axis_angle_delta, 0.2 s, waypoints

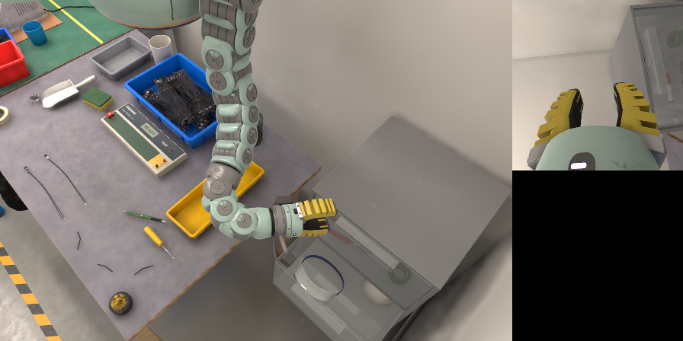R 591 -57 355, 59 80 -10, 0 -13 -99, 45. Camera 757 -440 1087, -41 40 -82, 71 71 0

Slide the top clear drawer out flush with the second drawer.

position: 0.0 0.0 -2.2; rotation: -0.63 0.57 0.52 1.1; gripper: 4.4
